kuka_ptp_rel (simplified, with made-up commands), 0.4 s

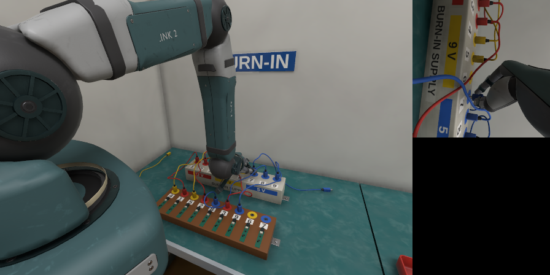R joints -13 70 107 -63 -55, 634 118 85, 69 -34 -64, 56 81 17, 0, tips 9 38 124, 17 57 127, 7 45 63. Torso joints 798. Base. Camera 62 -236 508, 64 66 -39, 70 -71 -6

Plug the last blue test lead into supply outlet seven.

PTP_REL {A1 0.20, A2 0.86, A3 -0.75, A4 -0.10, A5 -0.06}
SET_thumb({thumb_x -0.1, thumb_y 1.5, thumb_z -0.6})
SET_index({index_x 0.5, index_y -1.4, index_z -0.8})
